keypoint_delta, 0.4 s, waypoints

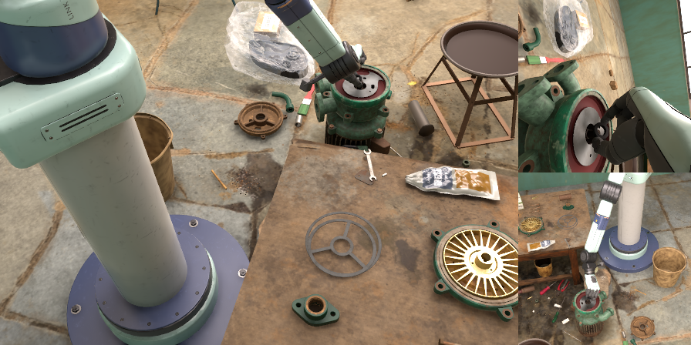R 206 865 1030, 51 84 18, -17 -10 98, 12, tips 15 28 124, 15 65 125, 6 45 62, -10 42 56, -22 41 51. Camera 1187, -5 77 64, 100 6 0

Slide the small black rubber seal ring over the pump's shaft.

R507486504485508504493509481t501508498i501493498m500500500r499501499l500500500
